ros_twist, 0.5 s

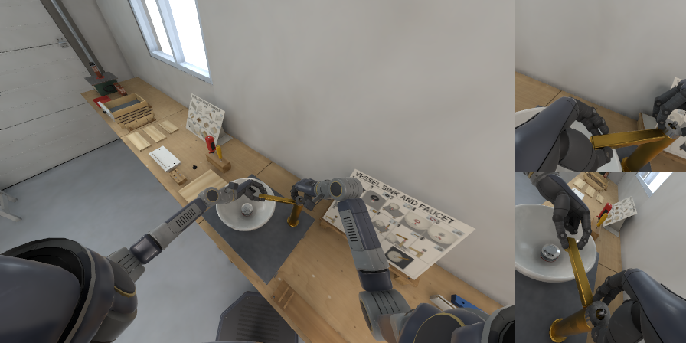R 497 -115 1068, -1 1 -100, 76 65 0, 31, tips 6 24 123, 24 68 125, 5 71 125, -10 41 57, -22 41 52. L 512 39 1048, -6 -81 -58, -100 8 0, 17, tips 15 -31 125, 24 -63 125, 6 -63 125, -10 -43 56, -22 -42 50. Base. Camera 109 11 1680, 65 8 -76, 13 -99 0

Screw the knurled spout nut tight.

right_twist: {linear: {x: 0.001, y: -0.001, z: 0.000}, angular: {x: 0.00, y: 0.00, z: -0.22}}
right_gripper: {position: 0.016}
right_thumb: {thumb_x: 0.006, thumb_y: 0.001, thumb_z: -0.001}
right_index: {index_x: 0.001, index_y: 0.001, index_z: 0.002}
right_middle: {middle_x: 0.000, middle_y: 0.000, middle_z: 0.000}
right_ring: {ring_x: 0.000, ring_y: 0.002, ring_z: -0.002}
right_little: {little_x: -0.001, little_y: 0.002, little_z: -0.002}
left_twist: {linear: {x: 0.000, y: 0.000, z: 0.000}, angular: {x: 0.00, y: 0.00, z: 0.00}}
left_gripper: {position: 0.003}
left_thumb: {thumb_x: 0.000, thumb_y: 0.000, thumb_z: 0.000}
left_index: {index_x: 0.000, index_y: 0.000, index_z: 0.000}
left_middle: {middle_x: 0.000, middle_y: 0.000, middle_z: 0.000}
left_ring: {ring_x: 0.000, ring_y: 0.000, ring_z: 0.000}
left_little: {little_x: 0.000, little_y: 0.000, little_z: 0.000}
cmd_vel: {linear: {x: 0.000, y: 0.000}, angular: {z: 0.000}}
